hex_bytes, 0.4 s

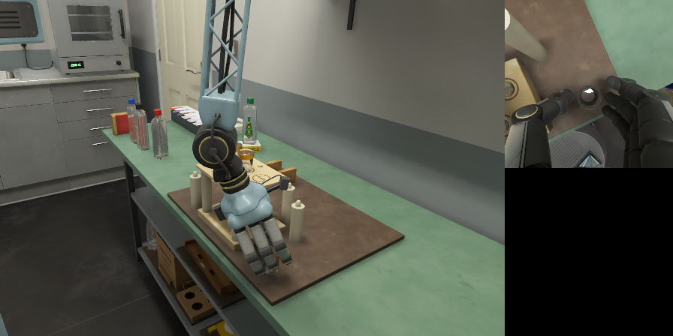R 48 485 649, 41 91 0, 13 -6 -99, 53, tips 0 -39 176, 30 37 178, 0 37 178, -30 37 178. Base. Camera 550, 1 40 92, 100 -2 0

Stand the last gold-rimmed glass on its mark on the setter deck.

7F77FC80C800800800AE48008308008007CA8008007E18018007CA800800800800
